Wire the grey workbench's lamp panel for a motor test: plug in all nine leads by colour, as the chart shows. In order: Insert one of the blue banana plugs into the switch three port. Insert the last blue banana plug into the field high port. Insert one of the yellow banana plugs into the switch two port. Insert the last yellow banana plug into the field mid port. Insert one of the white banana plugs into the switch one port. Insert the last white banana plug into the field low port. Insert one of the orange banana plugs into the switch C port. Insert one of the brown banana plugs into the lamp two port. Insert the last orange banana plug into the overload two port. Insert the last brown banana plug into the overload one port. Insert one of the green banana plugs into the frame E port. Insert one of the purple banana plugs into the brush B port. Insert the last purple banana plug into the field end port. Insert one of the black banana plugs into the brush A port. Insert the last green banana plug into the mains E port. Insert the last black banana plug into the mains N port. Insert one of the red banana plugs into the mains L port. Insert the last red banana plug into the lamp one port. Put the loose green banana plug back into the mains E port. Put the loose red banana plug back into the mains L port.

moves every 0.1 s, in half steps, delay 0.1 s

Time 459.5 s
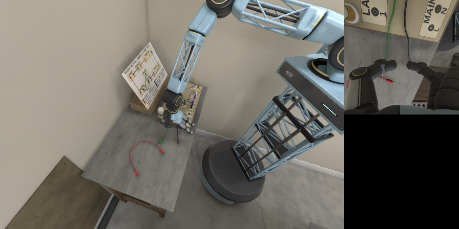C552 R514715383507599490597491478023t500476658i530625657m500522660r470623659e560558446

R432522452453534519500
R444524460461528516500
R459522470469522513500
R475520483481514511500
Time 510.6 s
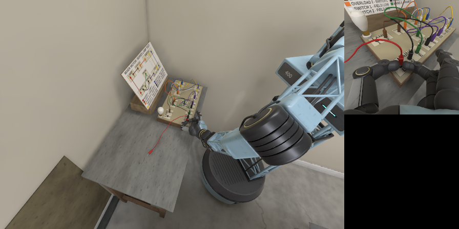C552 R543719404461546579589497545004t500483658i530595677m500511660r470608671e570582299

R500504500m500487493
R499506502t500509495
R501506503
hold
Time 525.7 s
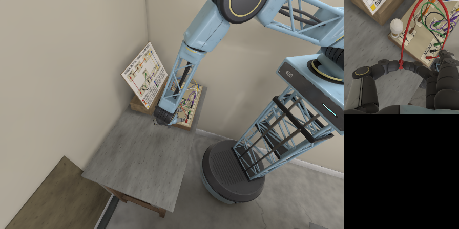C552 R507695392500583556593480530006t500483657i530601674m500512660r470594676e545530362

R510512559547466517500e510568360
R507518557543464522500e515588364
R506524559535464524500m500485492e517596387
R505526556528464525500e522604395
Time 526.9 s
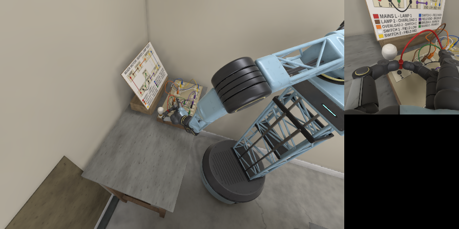C552 R509709416446545571575488565006t500482658i530600674m500512661r470595676e551569327

Ri500497501r500499500
hold
Ri500496501
hold
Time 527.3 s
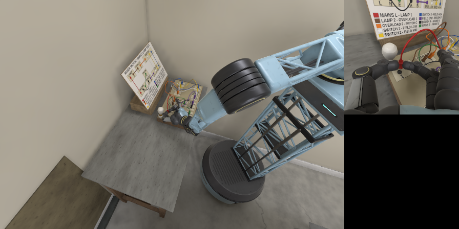C552 R509709416446545571575488565006t500482658i530597675m500512661r470594676e551569327

hold
hold
R500510500499500502500
R500518500
R502522501497500501500
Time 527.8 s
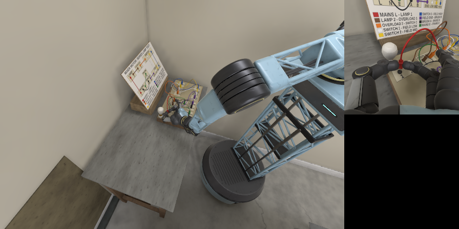C552 R509711416446545571576489565006t500482658i530595676m500512661r470594676e551571327

R500518500497498501500
R499516502
R499514502499500502500
R499512502
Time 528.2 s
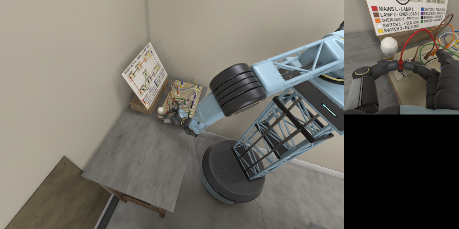C552 R508714416445546570575490565006t500482658i530595676m500512661r470594676e551574328

R502510501
hold
hold
hold
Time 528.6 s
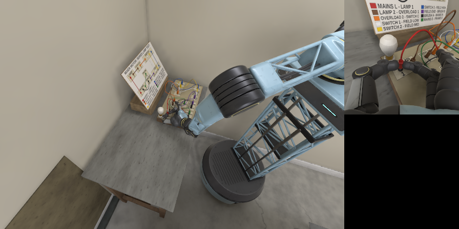C552 R509715416445546570576491565006t500482658i530595676m500512661r470594676e551575328

hold
hold
R500500500492500494500
R500500500482502487500e481448537
R499500502469504478500i500499501
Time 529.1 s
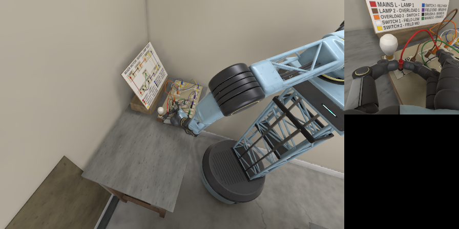C552 R509715416448551568576491565006t500482658i530595676m500511661r470594676e550571331

R501500503461504471500
R501498503456504467500t500505497m500491495r500501500
R504498502455504464500t500507497m500490495
R501498503455504464500t500507496m500489494
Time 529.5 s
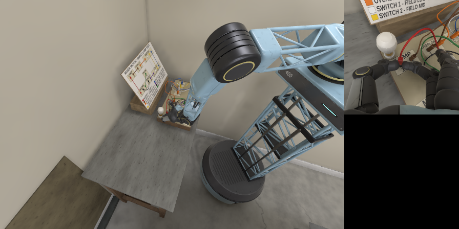C552 R510716415464578552576491565004t500482658i530594676m500510660r470595676e544551349

R500500504455504466500t500508495m500487493
R501500503455504466500t500509495m500486492
R501500503455504466500
R502502501455504466500
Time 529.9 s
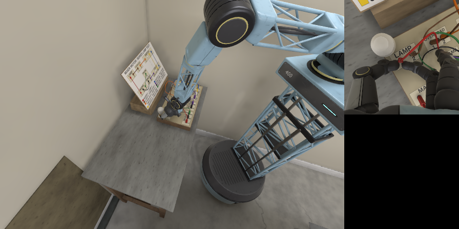C552 R510716415486595528576492565004t500483658i530594676m500510660r470595676e542540369

R501504503456504467500
R502508501466502474500
R502514501475500483500
R503516499487500491500
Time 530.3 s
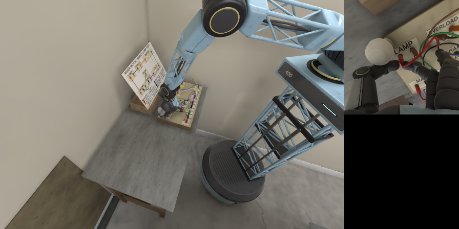C552 R511716415505600506576493565004t500483658i530594676m500510660r470595676e542541380

R501514503
R500510500
hold
hold
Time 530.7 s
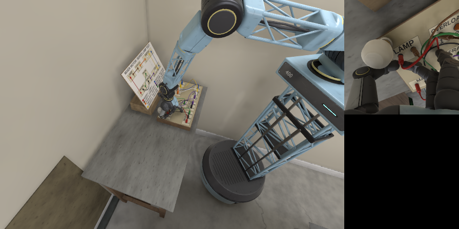C552 R511718415506600504576493565004t500483658i530594676m500511660r470595676e541543381

hold
hold
R500502500t500508496i500503499m500487493r500503499
R500496500t500504498i500515492m500495496r500514492
R499486502500496500500t500499499i500521488m500504499r500521488
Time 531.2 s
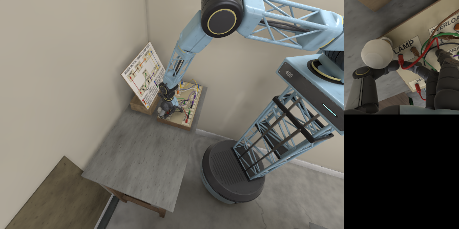C552 R511717415506600503576493565004t500483658i530596676m500510660r470596676e541542381

R497476505500494500500t500497500i500520487m500507500r500521487
R493476510500494500500i500517488m500508500r500521484
R493486510498494499500i500515487r500517485
R495494506i500512489m500502500r500514487
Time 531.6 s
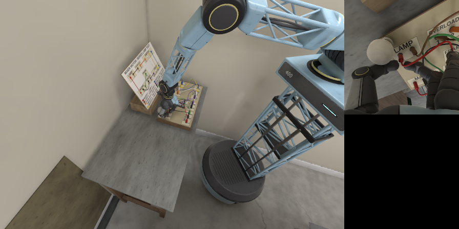C552 R510714416506600504574493567013t500481658i530620661m500517660r470620661e542539382

Ri500508492r500510490
R499498502501498498500r500506494
Ri500501499
Ri500499501r500501498
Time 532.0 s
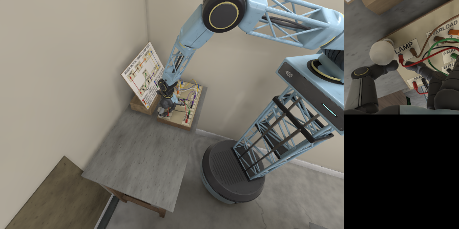C552 R510713416506600503573493568015t500480658i530630651m500518660r470629652e542539382

Ri500498502r500501499
Ri500497503r500500499
Ri500496504r500501500
R499500502i500496504
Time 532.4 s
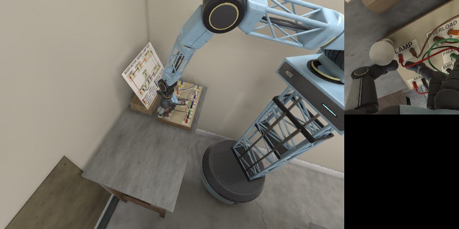C552 R510713416506600503573493568015t500480658i530628653m500518660r470627654e542539382

Ri500497504r500501500
Rt500503500m500498500r500499501
Rt500505500m500495500r500499502
R501498503i500499501
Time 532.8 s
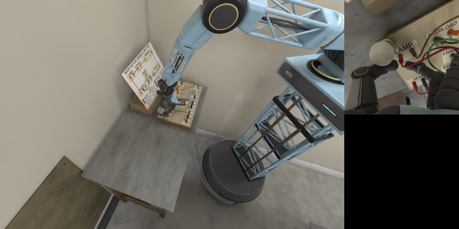C552 R510713416506600504573493568013t500481658i530625657m500517660r470625656e542540382

R501500503500498500500t500504500m500495500
Rt500504500m500495500
R500506500m500495500r500501499
R500510500t500504500m500495500
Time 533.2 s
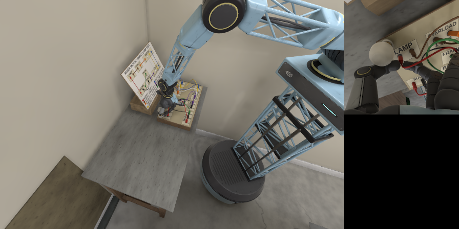C552 R510713417506600504573493568002t500486658i530625657m500511660r470623658e542540382

R502514501t500500499m500498499
R502518501t500505497i500497502m500489494r500499501
R502520501t500510494i500494505m500482489r500496504
R502522501t500513493i500492506m500478486r500492507
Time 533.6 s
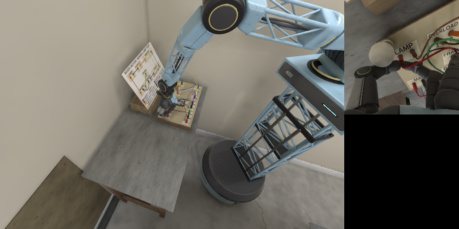C552 R510714416506600504572493569001t500486656i530623659m500511659r470622659e542541382

R502524501i500492506m500478487r500491507
R504520502i500492506r500492506
R504520502i500492505r500492505
Ri500492505r500493504
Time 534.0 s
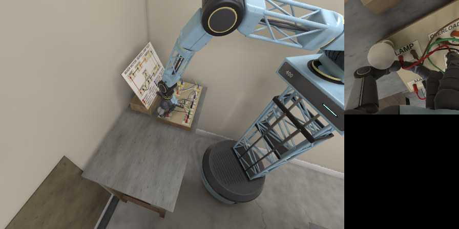C552 R510716416506600504572493569001t500486656i530613666m500511659r470612667e542542382

Ri500492505r500494504
Ri500492505r500492504
Ri500492505r500493504
Ri500491504r500496502
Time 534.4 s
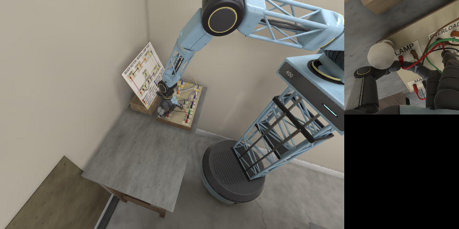C552 R510716416506600504572493569001t500486656i530604672m500511659r470603673e542542382

Ri500493504r500496502
hold
Ri500497502
Rr500497501
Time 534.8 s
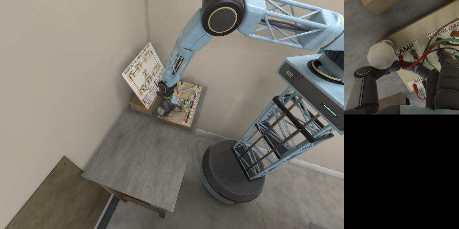C552 R510716416506600504572493569001t500486656i530597676m500511659r470598675e542542382

Ri500499500m500478487
R503518504t500506497i500506497m500487492r500505497
R503516504t500491501i500517491m500506499r500517491
R502512501t500479503i500521488m500521501r500522486
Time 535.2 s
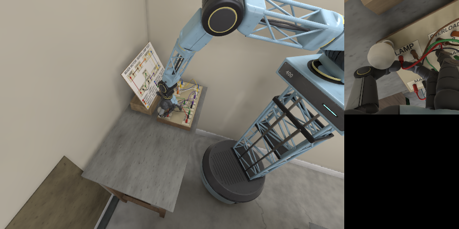C552 R510716416506600504572493569002t500486656i530598675m500511658r470599674e542542382

R502504501t500477504i500516489m500525503r500522484
R504496496500500500500t500476505i500510492m500523503r500513490
R508488488t500487503i500509493m500510501r500509493
R515476479t500495501i500510491m500502500r500505495
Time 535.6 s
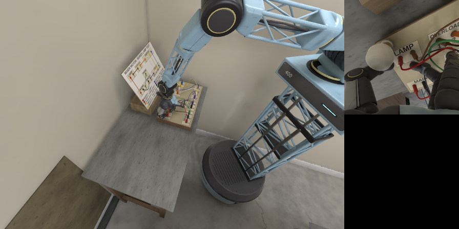C552 R510716416506600504572493569047t500464659i530618663m500535660r470622659e542541382

R522466473t500500501i500509492r500503497
R527450469t500502499i500504497r500501499
R527434469i500501500r500503497
R522416473i500498502
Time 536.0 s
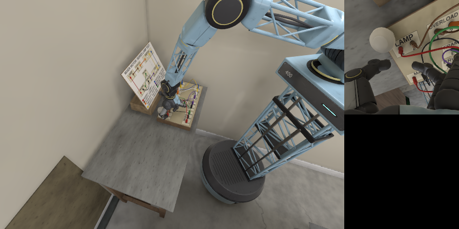C552 R515708411506600504572493569049t500462659i530627655m500535660r470623659e544530378

R518408478i500498502
R512404472501502498500r500505495e531414462
R507404463499506497500r500507493e532422446
R504408444501510494500r500513488e533434413
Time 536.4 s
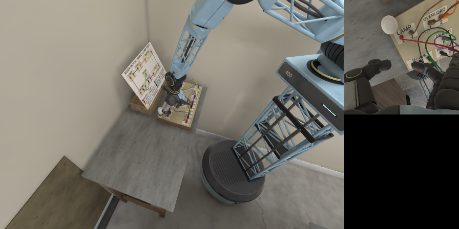C552 R518690405503600503573495568048t500463658i530625657m500535660r470619662e551511374

R499420423501512494500r500509491
R497428418501512494500r500515486
R499428426502512492500r500519482
R502440438502510492500r500520480
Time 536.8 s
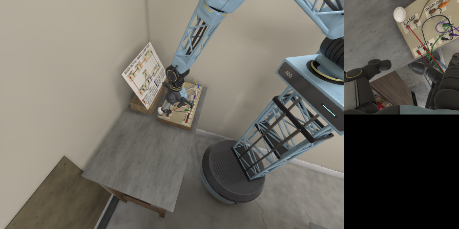C552 R518674391504600502578496562048t500463658i530625657m500535660r470619662e559499358

R498464452503508495500
R498486477r500506494
R498496495r500501499
Rr500499501
